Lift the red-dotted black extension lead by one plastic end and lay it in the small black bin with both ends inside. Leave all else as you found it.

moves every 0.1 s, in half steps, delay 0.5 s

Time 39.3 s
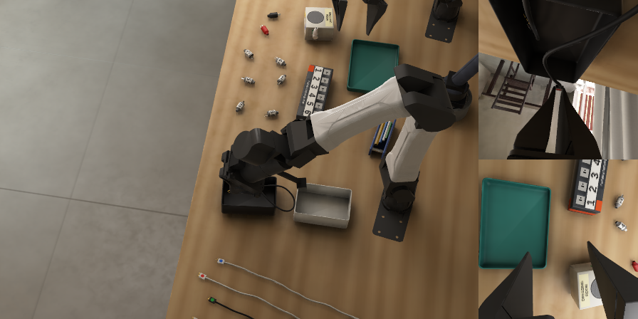C557 R572861574472584454406465494075 L499872468435576507489499401009

L466420521502512505500
L468424520503512504500
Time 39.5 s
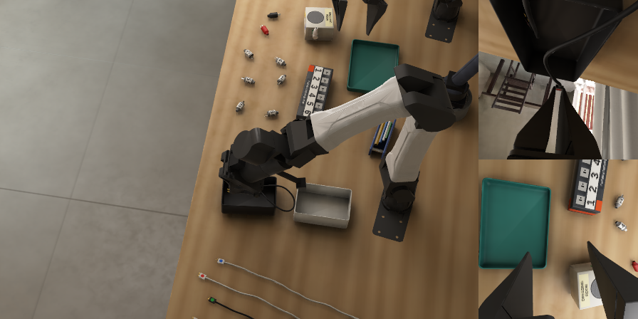C557 R572861574472584454406465494075 L497870468433574507489499401009

L473424520503512499500
L477426520503510499500
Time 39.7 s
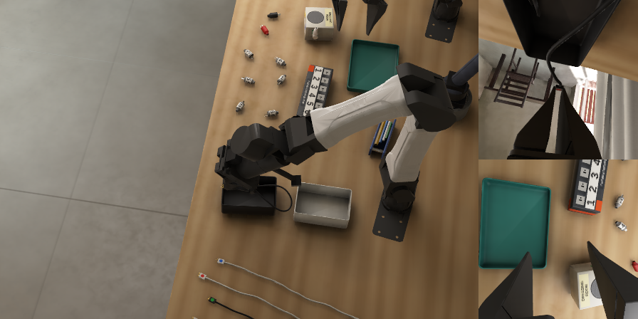C557 R572861574472584454406465494075 L493864468430570509487499401009

L480426519502510496500
L484430519502510496500
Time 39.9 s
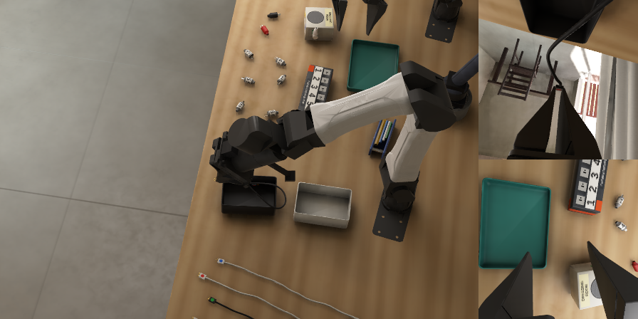C557 R572861574472584454406465494075 L489856469426567510485499401009

L485432517
L488436516501508494500
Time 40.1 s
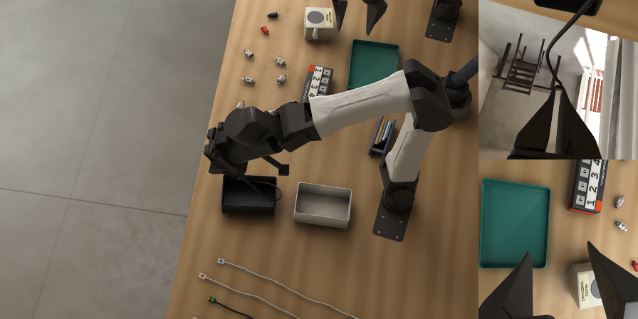C557 R572861574472584454406465494075 L486850470425565512483499401009

L491444515500508491500
L493450514
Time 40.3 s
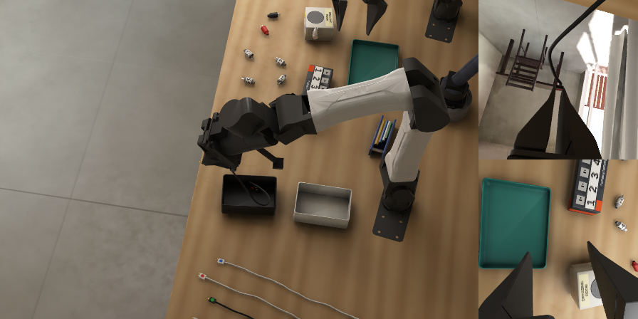C557 R572861574472584454406465494075 L482843472424563514481499402009

L499458513501506489500
L501468512501506489500
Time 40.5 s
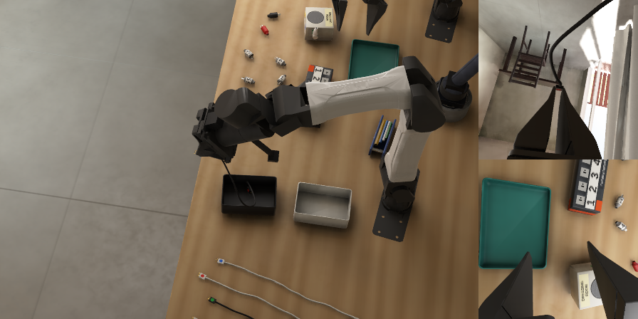C557 R572861574472584454406465494075 L480836473423562515480499402009

L507484508
hold
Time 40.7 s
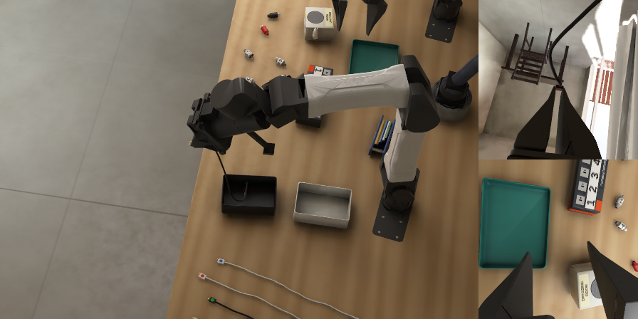C557 R572861574472584454406465494075 L477830474422561516479499402009

hold
hold
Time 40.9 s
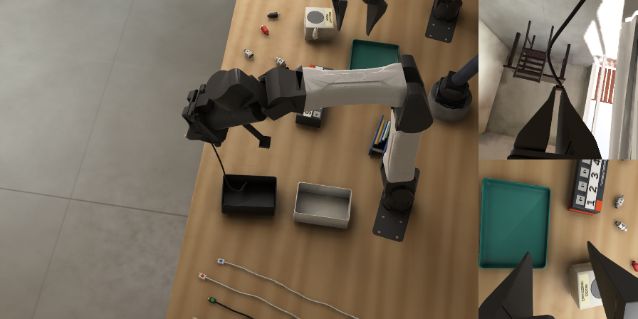C557 R572861574472584454406465494075 L475824475422561517477499403009

L507506503
hold
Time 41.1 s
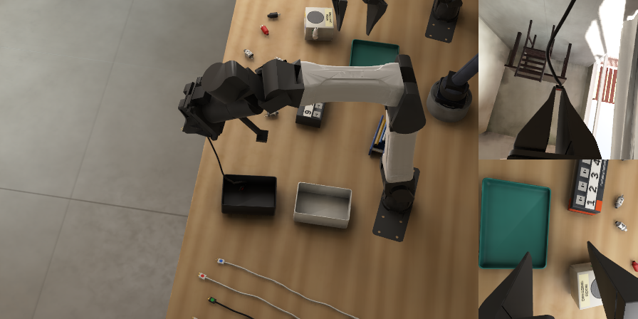C557 R572861574472584454406465494075 L474821475423561518477499403009

hold
hold
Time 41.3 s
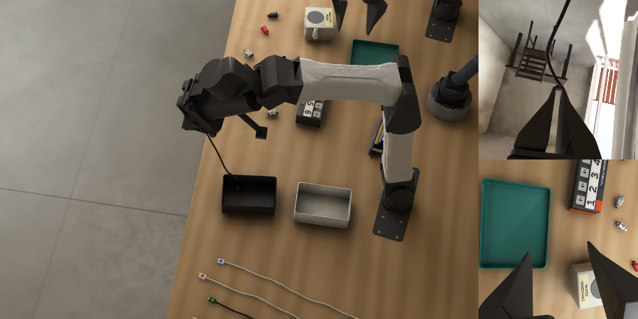C557 R572861574472584454406465494075 L475820475424562518476500403009

hold
hold
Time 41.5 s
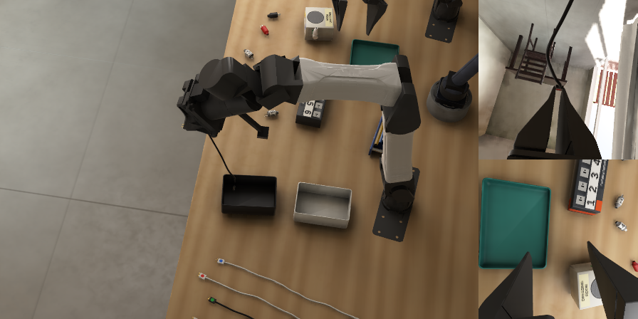C557 R572861574472584454406465494075 L475821475425563518476500403009

L514516509
L524532514499504497500
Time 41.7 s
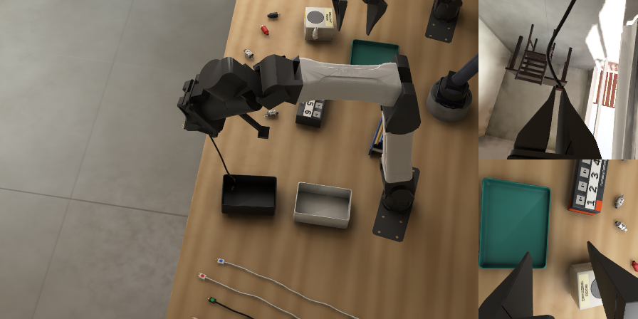C557 R572861574472584454406465494075 L476821475425563519476500403009

L537548520
L541552521
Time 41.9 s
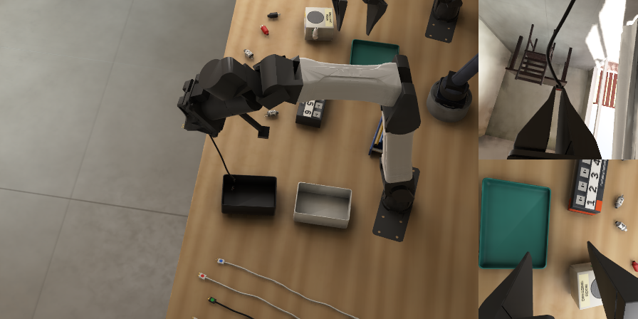C557 R572861574472584454406465494075 L476821475425563519476500403009

L540552523
L537552524498502508500
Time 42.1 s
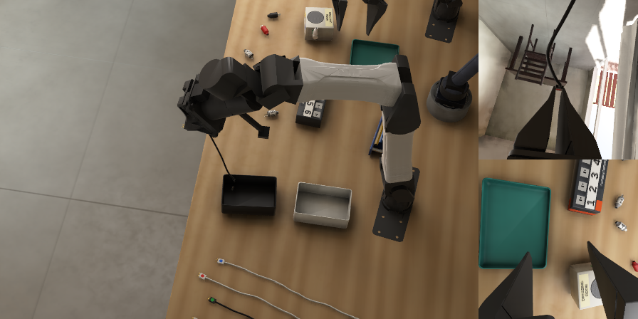C557 R572861574472584454406465494075 L476821475425563519476500403009

L535550523
L535548523498500508500
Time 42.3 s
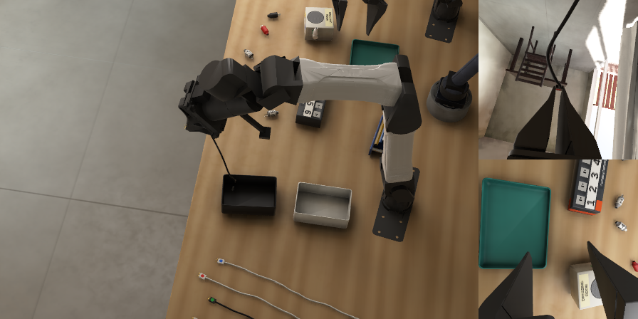C557 R572861574472584454406465494075 L478824477427566519475501403009

L536548521
L538546522499498506500
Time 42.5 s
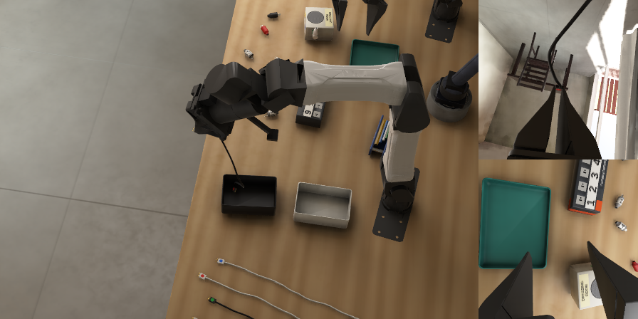C557 R572861574472584454406465494075 L483830479429567520474502403009

L543546520500498504500
L547544522500500504500
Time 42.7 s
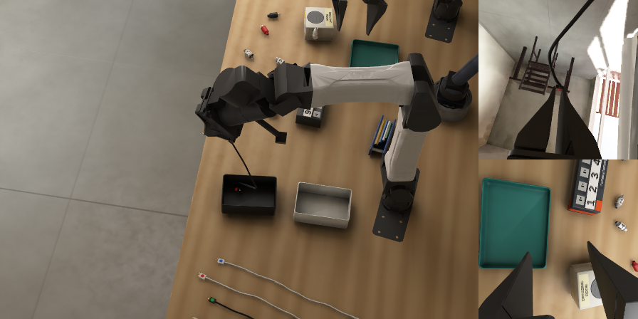C557 R572861574472584454406465494075 L487835481429568521473501404009

L548544520501502503500
L541548517501502503500
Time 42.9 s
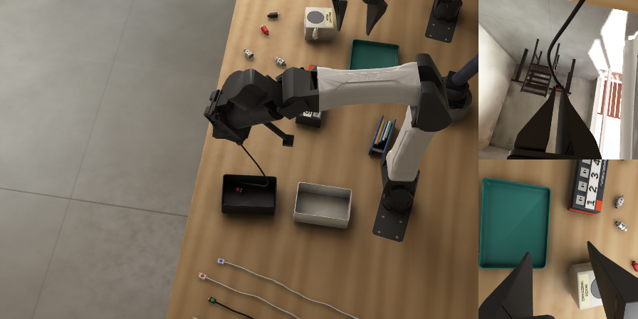C557 R572861574472584454406465494075 L491840483430568521472501404009

L514554509500502500500
L483560499498502499500
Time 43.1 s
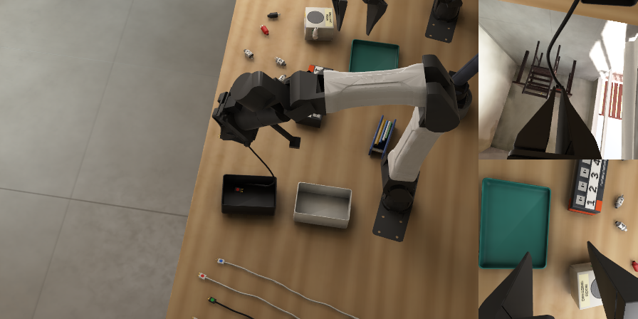C557 R572861574472584454406465494075 L495844484430568521471500404009

L453556491498502499500
L434550485497504501500
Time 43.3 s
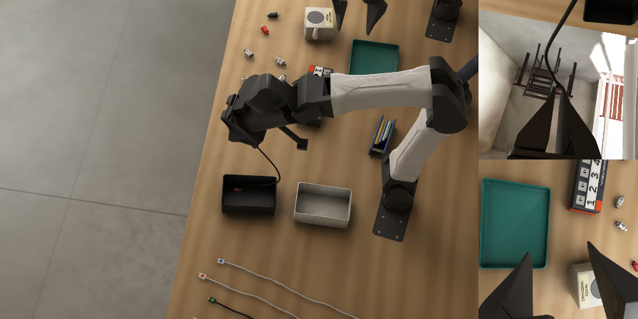C557 R572861574472584454406465494075 L500848486431569522470500405009

L422540479498504504500
L417532474498504504500
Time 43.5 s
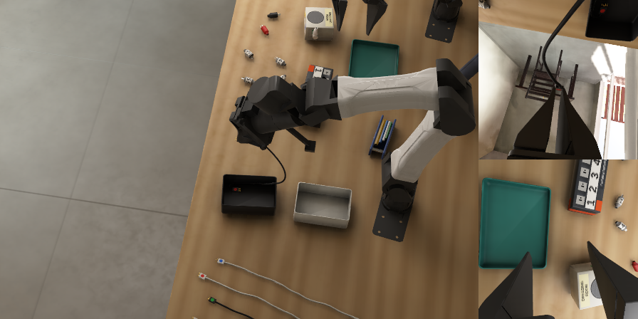C557 R572861574472584454406465494075 L504852488432569523469501405009

L417522465
L428518455499502506500
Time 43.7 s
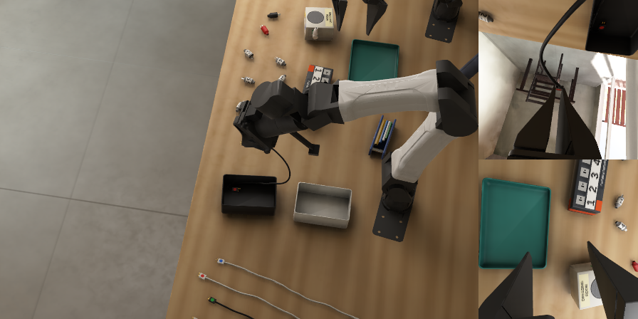C557 R572861574472584454406465494075 L504858487434571522469501405009

L456518444498500504500
L487518439497498501500
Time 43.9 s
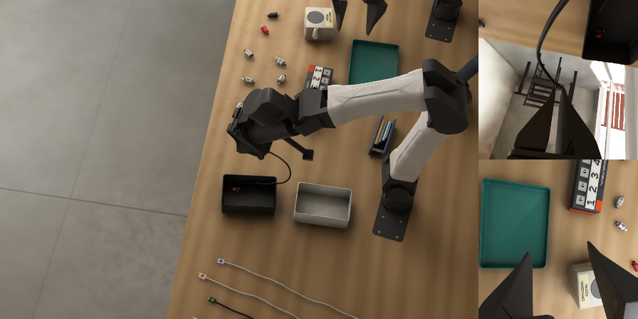C557 R572861574472584454406465494075 L500863486435573522470501405009

L521518441498498499500
L544518450499498497500
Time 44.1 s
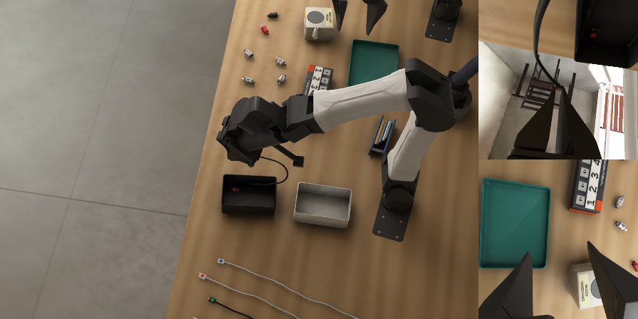C557 R572861574472584454406465494075 L494866483436574521470501405009

L557516463499500497500
L552512478501502498500
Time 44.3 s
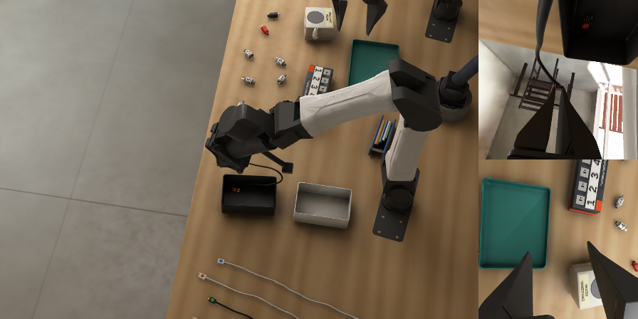C557 R572861574472584454406465494075 L489867480435573520471501404009

L537506491
L521504499500504500500
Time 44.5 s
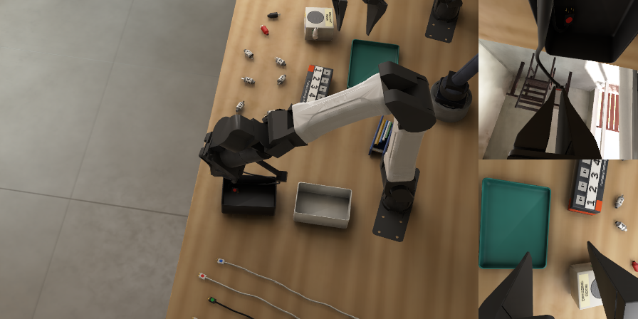C557 R572861574472584454406465494075 L488869475435574519473500404009

L510500502
hold
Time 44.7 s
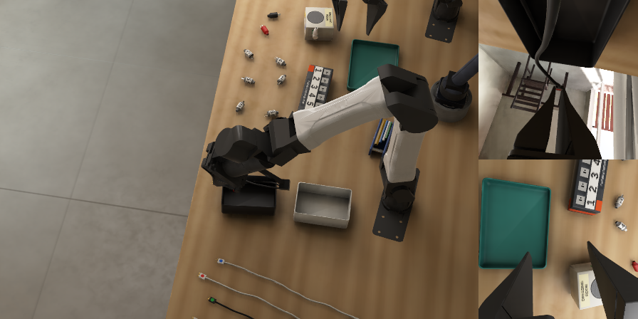C557 R572861574472584454406465494075 L492871470436575517475500403009

hold
hold
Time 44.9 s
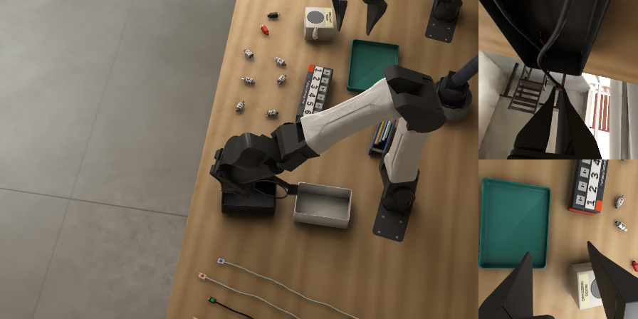C557 R572861574472584454406465494075 L496872468436575517475501403009

L495494497499494502500
L487486494500484504500
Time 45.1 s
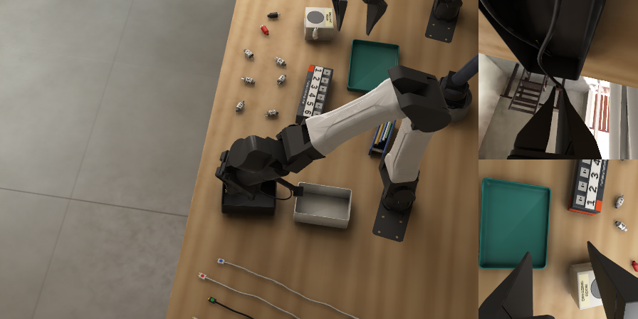C557 R572861574472584454406465494075 L498872468436575517475501403009

L477476487499472506500
L466466479500460509500
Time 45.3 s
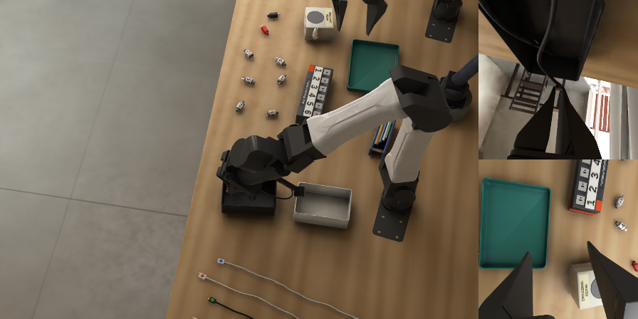C557 R572861574472584454406465494075 L498872468436575517475501403009

L459460474499450511500
L456458471499446511500
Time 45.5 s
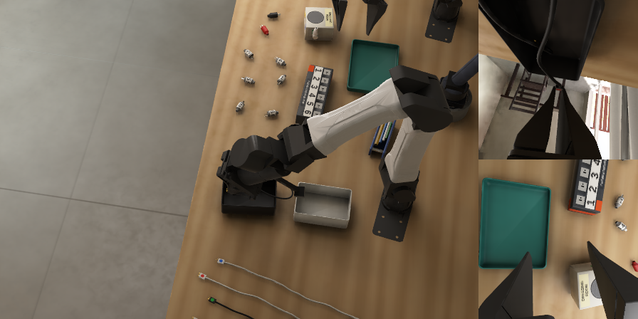C557 R572861574472584454406465494075 L498872468436575517475501403009

L456462471500442509500
L457464469500442509500
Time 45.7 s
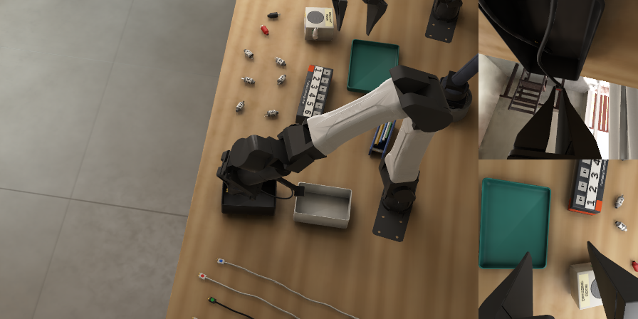C557 R572861574472584454406465494075 L497871468436575515478500402009

L459466470501440507500
L462466469501440507500
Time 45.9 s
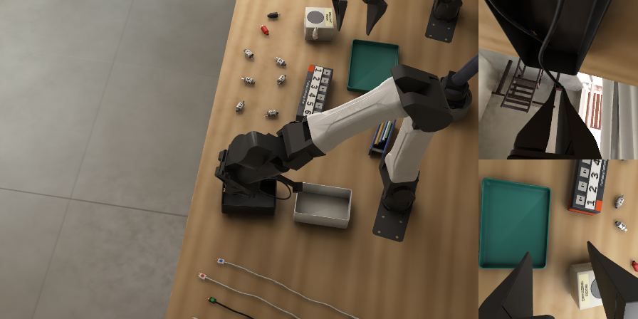C557 R572861574472584454406465494075 L495868467433574509486500401009

L464468468500440504500
L471470468499442502500
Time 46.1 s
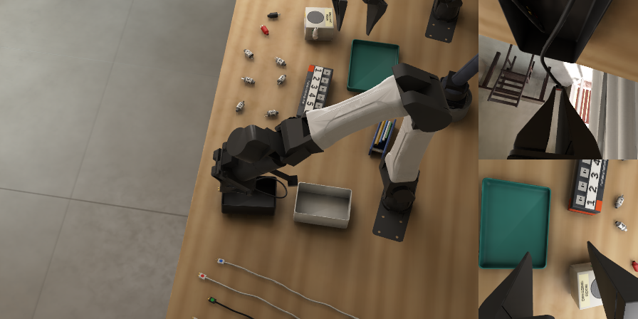C557 R572861574472584454406465494075 L492865465431572501498499400009

L477476469500446500500
L486482473501452498500
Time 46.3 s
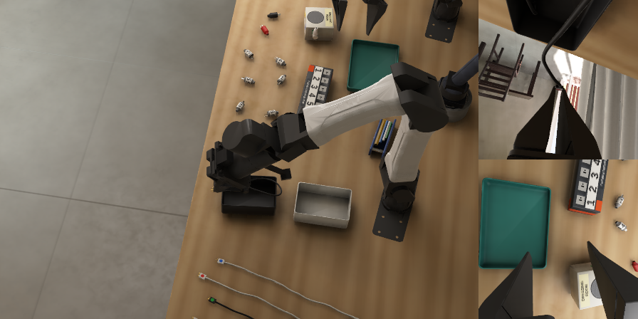C557 R572861574472584454406465494075 L488863464429570493510499400009

L497492479
L505500485500476496500
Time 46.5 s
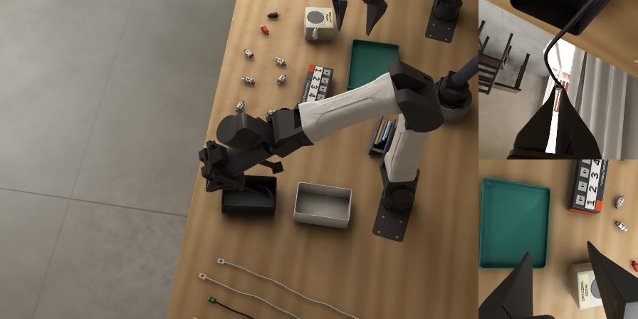C557 R572861574472584454406465494075 L484860462429568484522500402009

L509504491
hold
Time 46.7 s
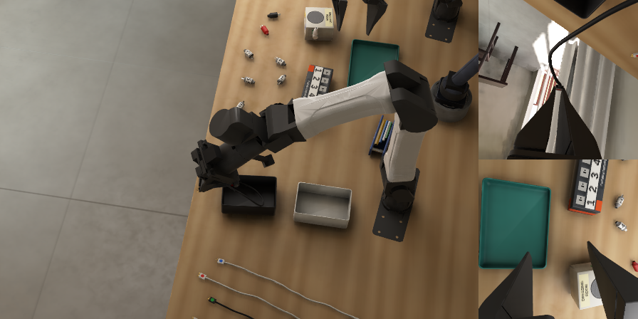C557 R572861574472584454406465494075 L481857461430567476533501406009

hold
L509516500502488496500
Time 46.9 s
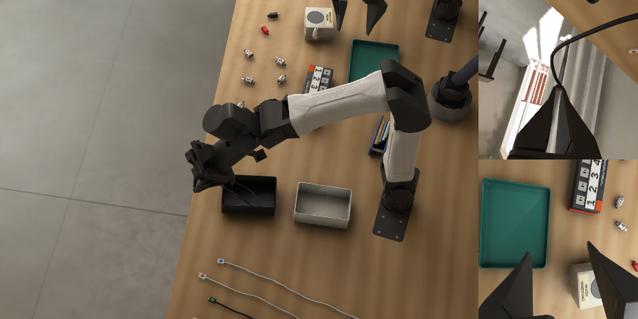C557 R572861574472584454406465494075 L480855459432567469542501409009

L512530503502480496500
L517546506503470495500
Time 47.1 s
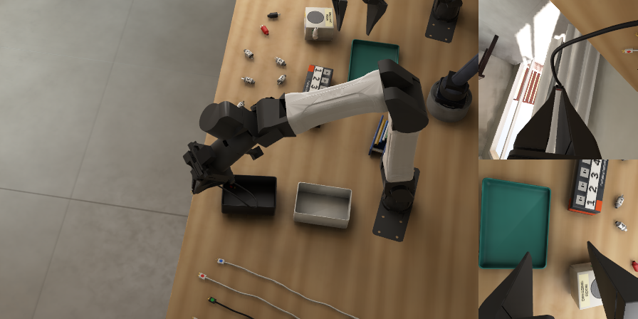C557 R572861574472584454406465494075 L480855458434567467546501411009

L522556506503462493500
L526556506505458494500
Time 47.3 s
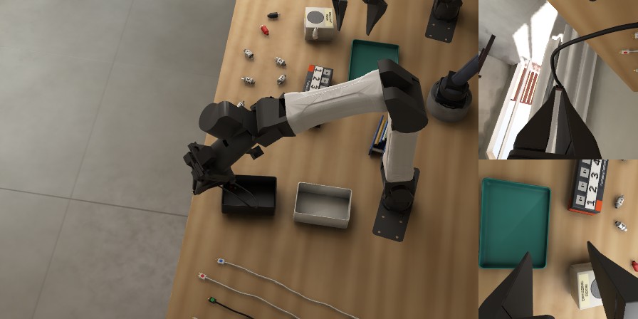C557 R572861574472584454406465494075 L480855458435568466546500411009

L531552506505454494500
L541546506505454494500
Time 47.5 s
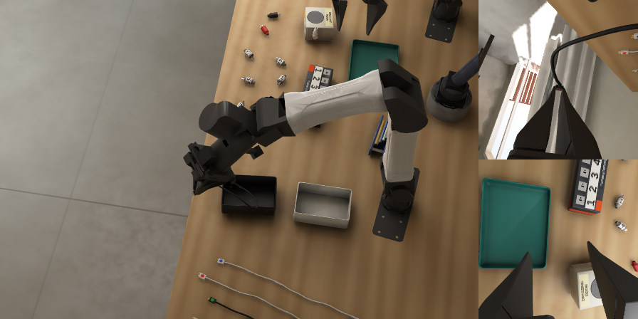C557 R572861574472584454406465494075 L480856459436568465548500412009

L551538509505454494500
L559532510504454495500
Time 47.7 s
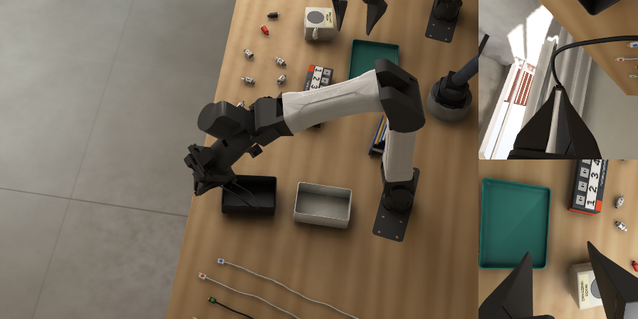C557 R572861574472584454406465494075 L481860460439570462553500415009

L564526515503454495500
L562522518502456496500
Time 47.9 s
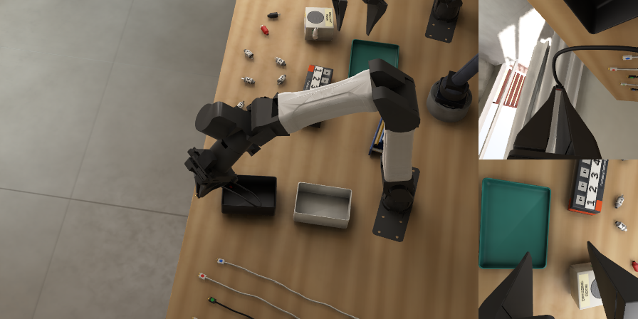C557 R572861574472584454406465494075 L483865461445571457562500422009

L560516522501460498500
L555514524501468498500
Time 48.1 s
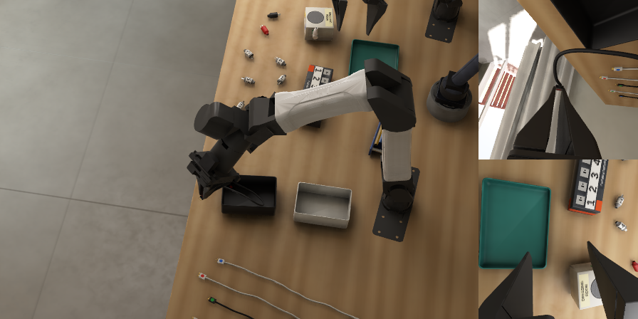C557 R572861574472584454406465494075 L485867462449572454567501426009

L546510524501474498500
L534506516
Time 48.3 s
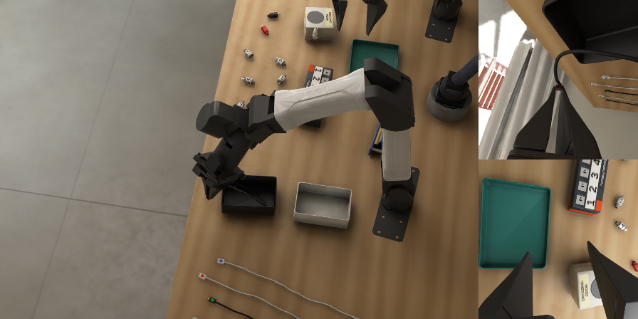C557 R572861574472584454406465494075 L489869463454574450574500433009

hold
hold
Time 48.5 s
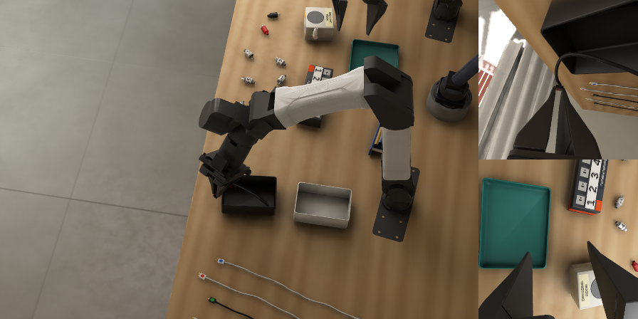C557 R572861574472584454406465494075 L492870466459574447579500439009

hold
hold
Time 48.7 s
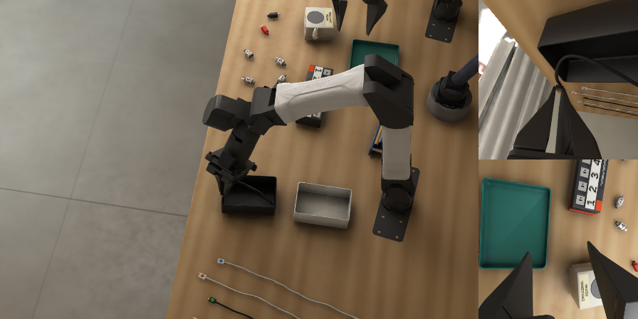C557 R572861574472584454406465494075 L496871468462575445582500443009

L505504494501508498500
L504508491503520495500
